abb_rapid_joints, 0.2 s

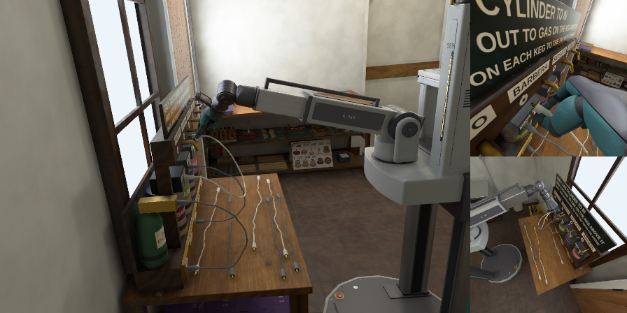R joints -3 105 150 -35 -75 93, 783 -65 425, 48 7 -88, 16 -99 0, 0, tips 20 35 122, 16 61 122, 7 33 70, -8 29 64, -17 31 56. Torso joints 686. Base. Camera 620 1231 798, 2 -94 -34, -100 1 -8
MoveAbsJ [-2.5,105.4,150.4,-35.0,-75.4,93.0], vmax, fine, tool0;
g_MoveTo 0.0;
Set_thumb [19.8,34.8,121.8];
Set_index [16.0,60.6,122.0];
Set_middle [6.8,32.7,70.0];
Set_ring [-7.8,28.7,64.2];
Set_little [-16.9,30.6,56.4];
Set_torso [685.9];
Set_base [0.0,0.0,0.0];

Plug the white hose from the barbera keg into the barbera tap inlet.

MoveAbsJ [-1.8,105.4,154.9,-33.2,-73.5,90.5], vmax, fine, tool0;
Set_thumb [20.0,43.4,118.7];
Set_index [17.0,53.2,119.8];
Set_middle [6.8,32.7,69.9];
Set_ring [-8.7,28.2,63.0];
Set_little [-16.3,30.6,57.2];
Set_base [0.1,0.0,0.0];
